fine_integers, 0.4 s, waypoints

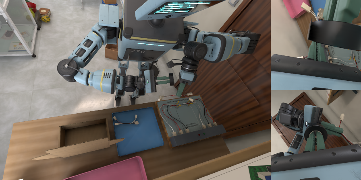R 431 50 388, 15 87 46, 89 9 -45, 6. L 490 96 356, 53 -6 -85, -76 41 -50, 3. Base. Camera 772 -244 860, -50 21 -84, 8 98 19
43121,4970,38806,-10462,-4854,-10747,643,49039,9580,35618,-14205,22527,-4798,286,0,0,0

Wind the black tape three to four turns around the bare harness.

41567,8588,32573,-10197,-5859,-12352,3000,49038,9594,35615,-14206,22527,-4799,0,6,8,0
